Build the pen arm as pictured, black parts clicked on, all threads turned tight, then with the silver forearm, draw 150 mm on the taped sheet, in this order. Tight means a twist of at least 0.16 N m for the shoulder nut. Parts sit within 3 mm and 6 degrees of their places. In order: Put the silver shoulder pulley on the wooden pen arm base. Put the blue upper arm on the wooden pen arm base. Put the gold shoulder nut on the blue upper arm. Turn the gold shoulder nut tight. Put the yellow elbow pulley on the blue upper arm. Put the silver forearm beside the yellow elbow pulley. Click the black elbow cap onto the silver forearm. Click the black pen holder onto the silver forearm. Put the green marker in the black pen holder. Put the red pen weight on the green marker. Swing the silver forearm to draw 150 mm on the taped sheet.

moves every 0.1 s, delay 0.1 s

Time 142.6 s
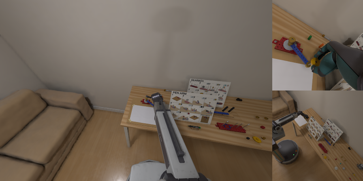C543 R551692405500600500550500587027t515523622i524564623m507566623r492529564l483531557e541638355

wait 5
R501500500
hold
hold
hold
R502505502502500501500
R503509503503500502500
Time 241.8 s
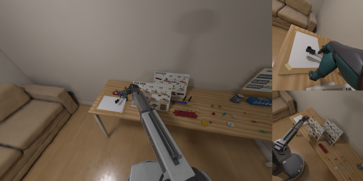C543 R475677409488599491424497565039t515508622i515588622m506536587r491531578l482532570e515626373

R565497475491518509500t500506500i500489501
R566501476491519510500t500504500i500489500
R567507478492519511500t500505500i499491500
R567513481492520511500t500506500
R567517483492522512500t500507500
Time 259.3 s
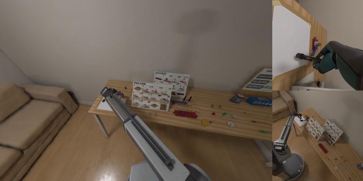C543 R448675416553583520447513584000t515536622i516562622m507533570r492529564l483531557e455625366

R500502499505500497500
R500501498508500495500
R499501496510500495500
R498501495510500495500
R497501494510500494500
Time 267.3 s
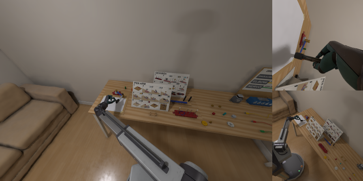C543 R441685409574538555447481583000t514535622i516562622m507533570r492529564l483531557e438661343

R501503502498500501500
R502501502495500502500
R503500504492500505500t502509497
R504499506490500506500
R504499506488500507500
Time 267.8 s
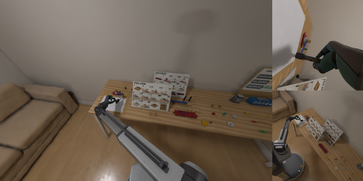C543 R441686410572545552448485584000t514535622i516562622m507533570r492529564l483531557e440656345

R504500506489500506500
R504501506490500506500
R504502505492500505500
R503503504493499504500
R502503503495499503500
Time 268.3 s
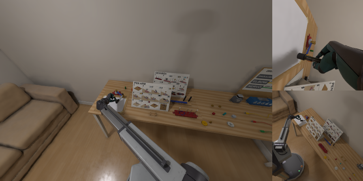C543 R446679412567560543449495586000t515535622i516562622m507533570r492529564l483531557e446642352

R502504502
R502505502
R501506501
R501506501
R501506501
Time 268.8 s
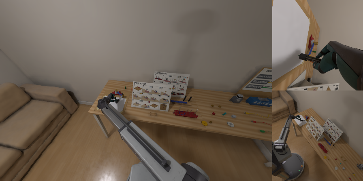C543 R446682413566563541449497586000t515536622i516562622m507533570r492529564l483531557e447643353

R501506501
R501506501
R501505500
R501505500
R501505501
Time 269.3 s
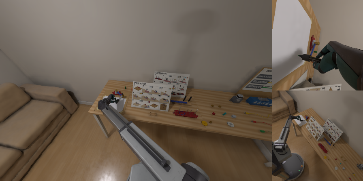C543 R442693412566563541449497586000t515536622i516562622m507533570r492529564l483531557e443653352

R501506501
R501506501
R501505501
R501505501
R501506501
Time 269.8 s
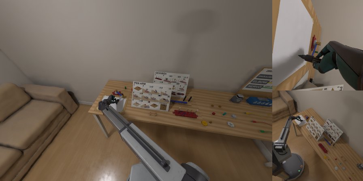C543 R442696413566563541449497586000t515536622i516562622m507533570r492529564l483531557e443656352

hold
R501502501
Rt502506498i500495499
Rt501504499i500497500m500500503r499501500l500500503
Rt502504499m500500505r499501502l500500504
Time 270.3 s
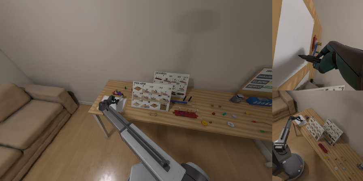C543 R446689413566563541449497586000t515535622i516562622m507533570r492529564l483531557e447649353

Rt501502500i500498500m500500502r500500501l500500502
Rt500501500i500499500m500500498r500499499l500500499
Rt500500499i500501500m500500497
Rt500500499r500500498
Rt500499499i500501500m500500499l501500499
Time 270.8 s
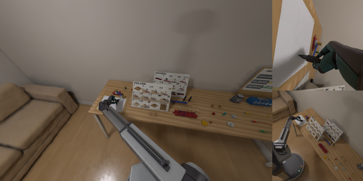C543 R446689413566563541449497586000t515534622i516563622m507533571r492528565l482531557e447649353

Rt500499500i500502500m500500499
Rt500494500i499506500m500500501r500500501l501500501
Rt500493500i499508500m500501507r500500503l500500502
Ri499508501m500502507r500499506l500500508
Ri500503500m500502510r499502509l500500506
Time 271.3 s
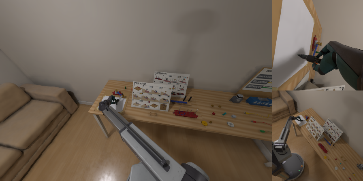C543 R446689413566563541449497586008t515528622i515570622m507533575r492529567l483531558e447649353

R501495500i500498500m500502506r499502507l500501509
R501486500m500501503r499501504
R501479500m499501503r500501503l500501503
R501478501r500501503l500501502
R501483501i500499500r500501502l500501502
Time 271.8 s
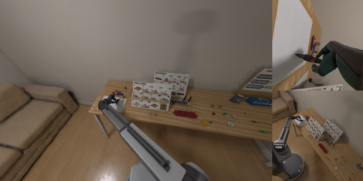C543 R442691412566563541449497586011t515526622i515569623m506536583r492530576l483531567e443651352

Rm500501502l500501503
Rm500501502
hold
Rm500500502
R501496501l500500501
R501490501
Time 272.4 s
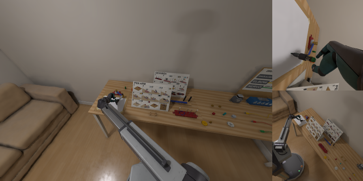C543 R442688413566563541449497586011t515526622i515568623m506537586r491531579l482532570e443649352

R501482500
R501477500
R501477500
R501481501
R502488501
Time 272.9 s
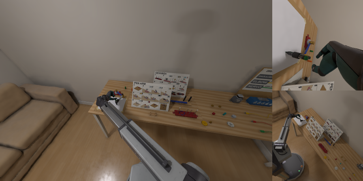C543 R442679412566563541449497586011t515526622i515568623m506536587r491531579l482532570e444640352

R502494501
hold
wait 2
Rt500499501i500502501m500500501
Rt500492502i500511501m499505507
Rt500479502i504523499m499520526
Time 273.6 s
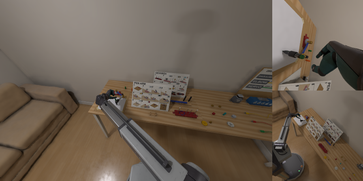C543 R443676413566563541449497586015t515524623i515572623m506537589r491531579l482532570e444639352

Rt500470500i507529497m498550535
Rt501472499m500560527
Rt500482498i506514497m501543512
Rm502526500
Rt500497499
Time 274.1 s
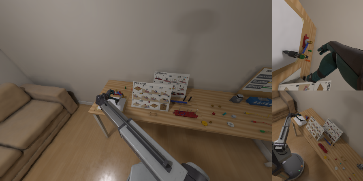C543 R443676413566563541449497586093t515491622i523602620m506599624r491531579l482532570e444639352

hold
R506500500499502501500t500503500i500496501m500496500
R517499499498504503500t500507500i500493502m500491500
R531499497498508505500t500510500i500491503m500488500
R546499495497511507500t500511500m500488500
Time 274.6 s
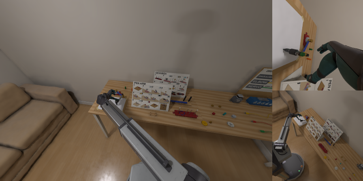C543 R449676412566566536454497589085t515497622i524597621m506596623r491531579l482532570e449638352

R557499494496514508500t500511500i500493502m500488500
R563499494495515509500t500511500i500492501m500488500
R565499493496516510500t500510500i500490501m500489500
R567498493497516510500t500508500i500489500m500490500
R567498493497516509500t500506500i500489500m500495500
